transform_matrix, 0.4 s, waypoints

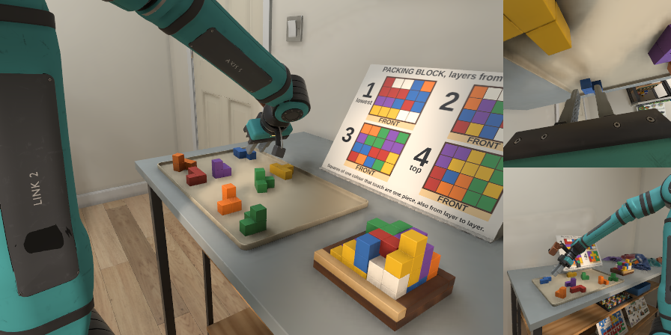R 635 135 44, 24 66 -71, -94 34 0, 27. Camera -19 -463 321, 68 64 -35, 68 -73 0
matrix: -0.240 -0.941 0.240 0.635 -0.666 0.340 0.665 0.135 -0.707 -0.001 -0.707 0.044; gripper: 0.027

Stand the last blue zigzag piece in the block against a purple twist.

matrix: -0.245 -0.940 0.237 0.643 -0.666 0.341 0.664 0.157 -0.705 0.005 -0.709 0.022
